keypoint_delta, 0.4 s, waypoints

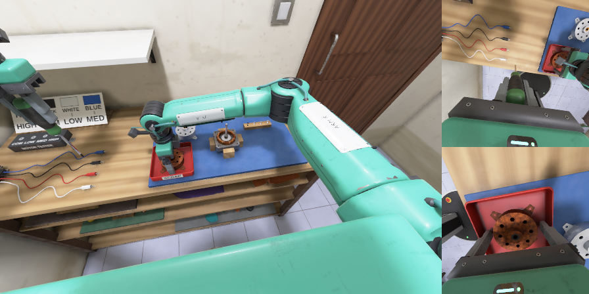R -187 510 365, 0 100 0, -18 0 98, 106. L -417 247 293, 0 100 0, 99 0 16, 29. Base. Head -10 50. Camera 548, 0 77 64, 100 0 0

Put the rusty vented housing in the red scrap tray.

R500489500 L500500500472499496529499505 B500500500
